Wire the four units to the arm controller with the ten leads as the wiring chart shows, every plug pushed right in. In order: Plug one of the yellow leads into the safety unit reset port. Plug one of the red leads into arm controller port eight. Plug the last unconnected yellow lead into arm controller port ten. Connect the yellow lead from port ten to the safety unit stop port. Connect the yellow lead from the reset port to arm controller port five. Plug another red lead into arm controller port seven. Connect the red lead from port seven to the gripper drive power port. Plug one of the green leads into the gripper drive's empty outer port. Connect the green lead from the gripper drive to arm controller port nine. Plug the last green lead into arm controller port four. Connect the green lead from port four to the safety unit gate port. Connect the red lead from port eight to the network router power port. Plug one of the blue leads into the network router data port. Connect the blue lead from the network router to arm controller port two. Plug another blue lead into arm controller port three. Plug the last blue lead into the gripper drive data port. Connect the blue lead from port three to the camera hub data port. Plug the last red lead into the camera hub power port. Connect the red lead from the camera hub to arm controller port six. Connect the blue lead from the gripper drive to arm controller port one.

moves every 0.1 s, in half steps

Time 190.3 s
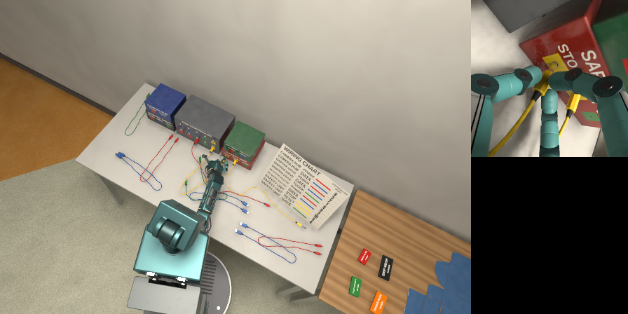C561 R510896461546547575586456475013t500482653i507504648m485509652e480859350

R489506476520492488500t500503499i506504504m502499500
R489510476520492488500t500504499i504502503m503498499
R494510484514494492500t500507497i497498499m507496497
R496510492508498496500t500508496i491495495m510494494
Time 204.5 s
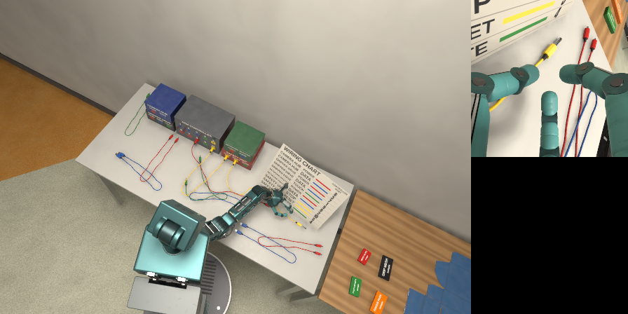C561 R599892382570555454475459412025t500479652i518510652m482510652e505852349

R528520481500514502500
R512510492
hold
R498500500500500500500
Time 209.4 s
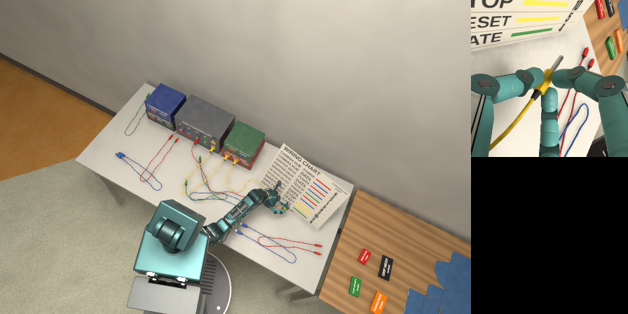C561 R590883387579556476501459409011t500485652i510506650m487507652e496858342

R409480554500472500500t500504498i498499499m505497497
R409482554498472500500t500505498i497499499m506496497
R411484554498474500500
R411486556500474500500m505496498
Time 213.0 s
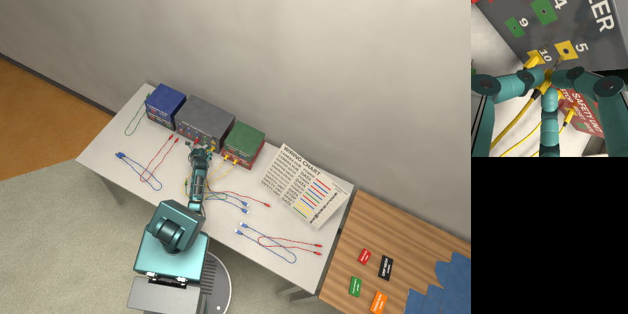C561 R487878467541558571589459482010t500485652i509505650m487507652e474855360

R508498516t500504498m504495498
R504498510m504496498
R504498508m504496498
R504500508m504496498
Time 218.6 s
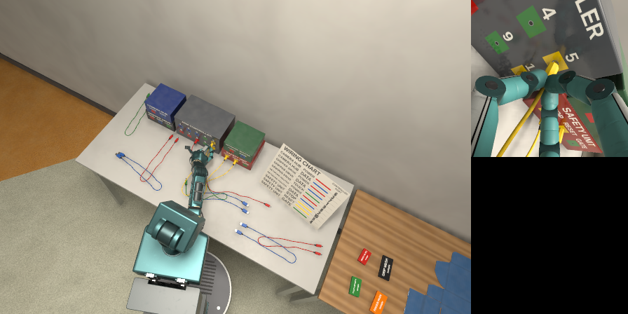C561 R489879471544535583585453475000t500489652i502501648m491505651e473858353

R510500520
R508500516
hold
hold
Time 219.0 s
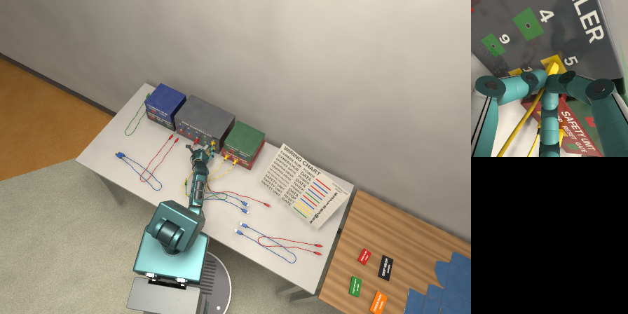C561 R490879472544534583585453475000t500489652i502501648m491505651e473857355

hold
R502500506t500510495i493496496m513493493
R500500502m513492492
R500500502t500507496i497498498m509495495
Rt500499499i506504502m500500499
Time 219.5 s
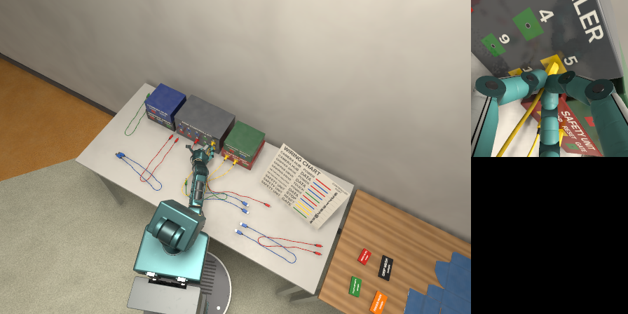C561 R490879472544534583585453474000t500489652i502501648m491505651e473858354

Rt500494500i512507504m494503501
Rt500494501i513508505m493504502
Rt500494501i515508505m493504502
R500500500i508504502
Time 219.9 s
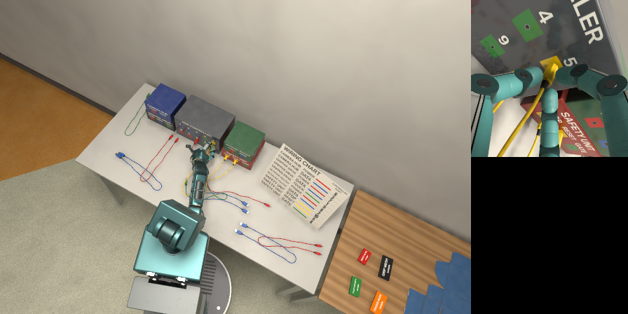C561 R490879472544534583584453474019t500482652i516509652m485509652e473857354

R496494492t500496500i504503500m496502500
R494486486498500500500
R490474480492500504500
R485468474486500508500
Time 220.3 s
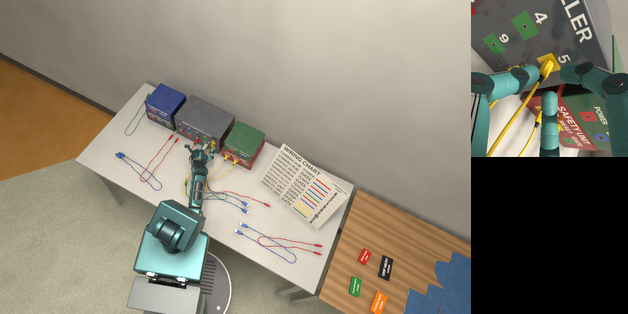C561 R488875469543538582586454476025t500479652i518510652m482510652e473858353

R487470474484500508500
R490474478484500508500
R492478484488500506500
R496486490492502504500
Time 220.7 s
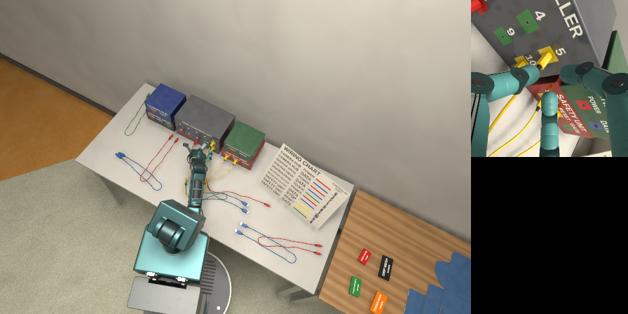C561 R486870464541548578588456481025t500479652i518511652m482511652e473858354

R498494494
R498498498498500500500
R500500500
hold
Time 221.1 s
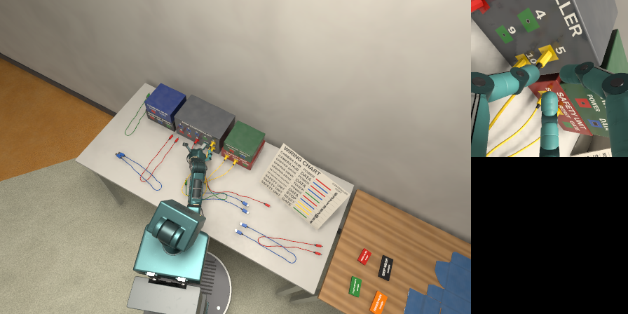C561 R485870464541550577588456481025t500479652i518511652m482511652e473857355

hold
hold
R504484488500502502500
R511472474500504502500
R527478449498508502500
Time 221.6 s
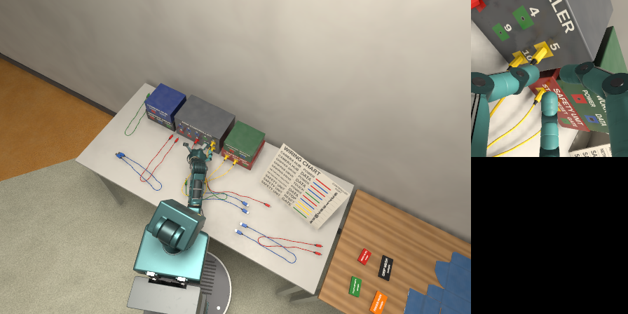C561 R487867461541550576588457480025t500479652i518511652m482511652e473858354

R540490429498510502500
R548504417498510502500
R552514415498510502500
R554522415498510500500
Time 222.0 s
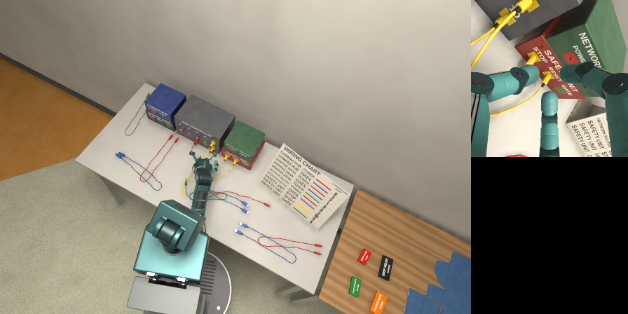C561 R497867444546552572587459475025t500479652i518511652m482511652e474862342

R554526415500508500500
R554526415500508500500
R554526415498510500500
R554526417498510500500
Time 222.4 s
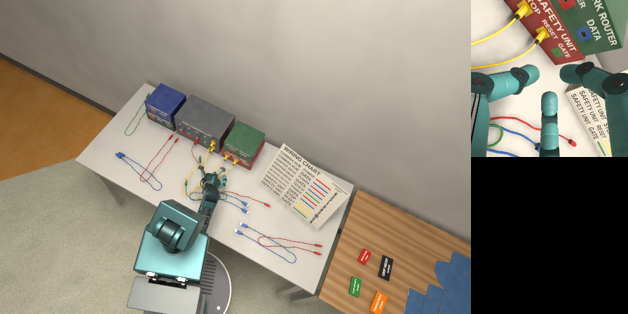C561 R507872428549552570586459470025t500479652i518511652m482511652e473865326

R554526415498510500500
R552526415498510500500
R552526415496510500500
R552526415496510500500
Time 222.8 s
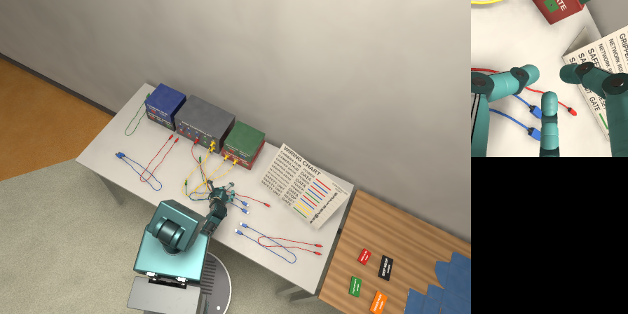C561 R519877409553553566584459465025t500479652i518511652m482511652e467866315

R552526415498512500500
R552528415498512500500
R552530417498510500500
R552536417498510502500
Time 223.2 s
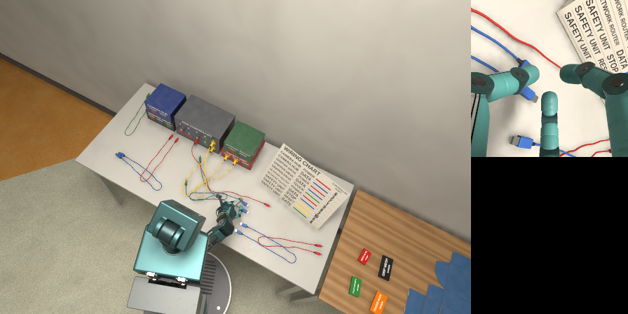C561 R530883390558555561582459460025t500479652i518511652m482511652e460865312

R550538419498512502500
R544536427496510500500
R539534437496508500500
R529528451498508500500
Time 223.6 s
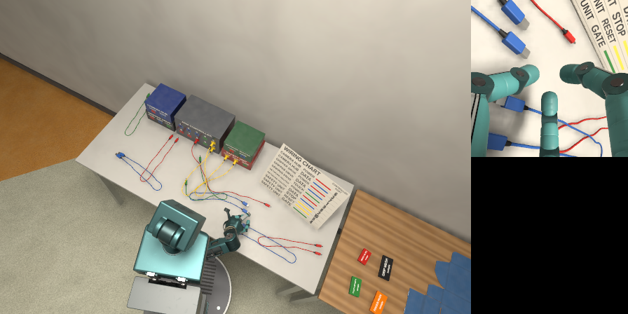C561 R542892371561556556579459454025t500479652i518511652m482511652e458865315

R519520468
R510510484
hold
hold
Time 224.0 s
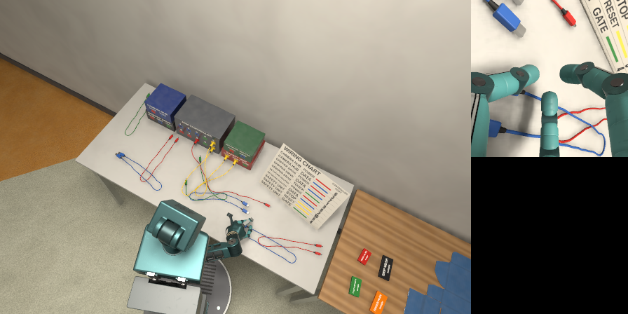C561 R544894367563556554578459453025t500479652i518511652m482511652e458865316

hold
B496500505
B484500519
B468499538
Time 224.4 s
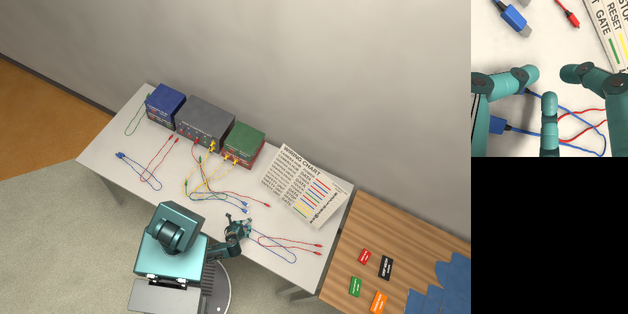C561 R542895366561556556580459456025t500479652i518511652m482511652e457865313

B456498551
R498496490 B454498554
R498498496 B459498548
B471499535
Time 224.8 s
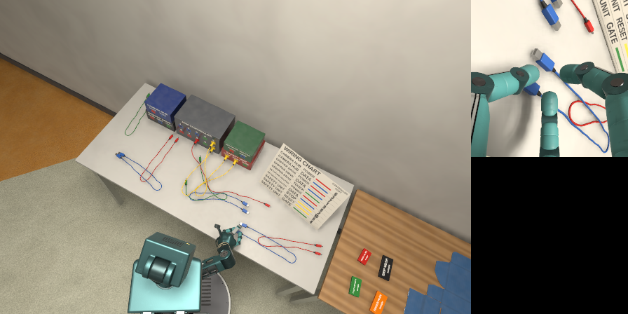C561 R528894357551556565585459468025t500479652i518511652m482511652e453865293

R502504510 B487500516
R504504508 B500500506
B507500511
B512500522
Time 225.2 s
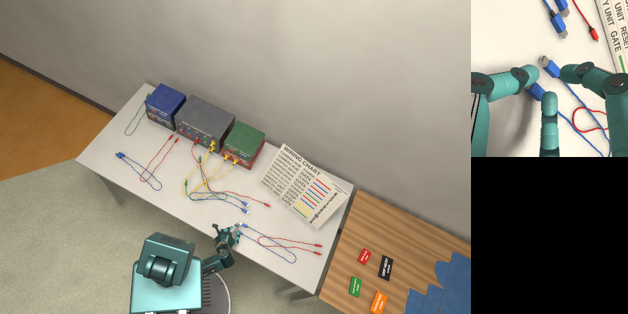C561 R526895360549556567587459472025t500479652i518511652m482511652e453865290

R498500500 B516500532
B520500541
B523501549
B527501557
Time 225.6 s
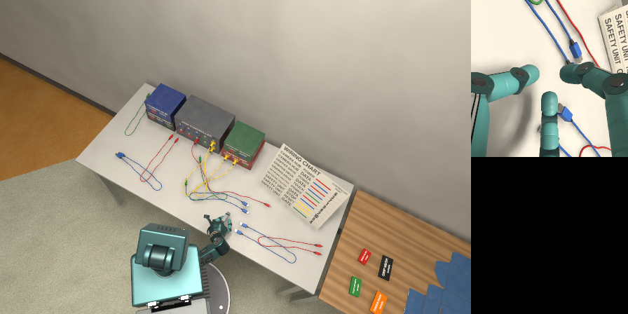C561 R513894376540556573589459483025t500479652i518511652m482511652e450865297

R498500502 B531502562
B534502569
B536502573
B537503577
